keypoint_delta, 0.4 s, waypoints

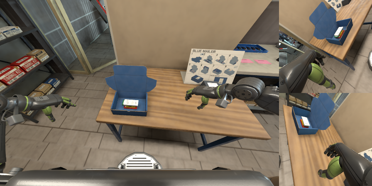R 300 432 293, 1 100 -1, -57 1 82, 58, tips 15 10 125, 21 83 125, 4 83 125, -13 84 122, -28 86 109. L -393 432 236, -1 100 0, -57 0 -82, 78, tips 15 7 124, 20 -101 126, 4 -71 120, -12 -58 113, -21 -43 93. Base. Head 0 50. Camera 623, 0 77 64, 100 0 0

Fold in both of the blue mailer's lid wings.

R500500500497500504503500497t500502500i500498500m500498500r500498500l500498500 L500500501490499485511500514t500504499i501497499m500469505r499453509l494446513 B500500500
